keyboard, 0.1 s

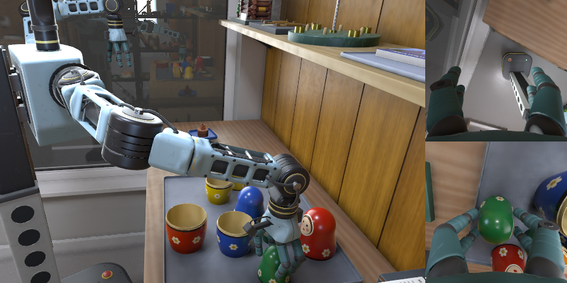R 155 534 537, 0 100 0, -44 0 90, 56, tips 18 -36 131, 19 36 131, -19 36 131, -19 -36 131. L -390 252 1352, 0 100 0, 58 0 -81, 112, tips 19 66 131, 19 -66 131, -19 -66 131, -19 66 131. Base. Camera 588, 1 41 91, 100 -2 0

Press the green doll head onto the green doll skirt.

R> x9 middle 0 -1 0 ring 0 1 0
